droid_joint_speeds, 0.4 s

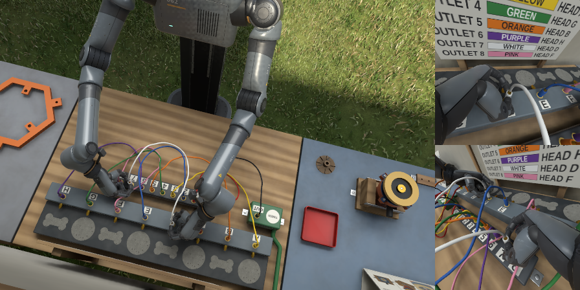R joints 34 25 -22 66 78 -66 5, 621 -102 55, -41 59 -69, 90 40 -19, 1, tips 15 33 108, 25 56 111, 6 45 64, -14 43 56. L joints 40 12 -13 56 50 -51 26, 728 86 74, -8 -69 -72, -99 -5 15, 2, tips 18 -33 108, 25 -57 110, 6 -45 63, -14 -43 56. Torso joints 766. Base. Camera 877 175 1236, -38 0 -92, -22 97 9

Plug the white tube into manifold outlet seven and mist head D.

[0.02, -0.02, 0.00, -0.08, 0.01, 0.02, -0.05, 1.00, 0.000, 0.000, 0.000, 0.000, 0.000, 0.000, 0.000, 0.000, 0.000, 0.000, 0.000, 0.000, 0.03, -0.01, 0.00, -0.08, 0.03, 0.03, -0.05, 1.00, 0.000, 0.000, 0.000, -0.002, 0.002, -0.003, 0.000, 0.000, 0.000, 0.000, 0.000, 0.000, 0.000, 0.000, 0.000, 0.000]
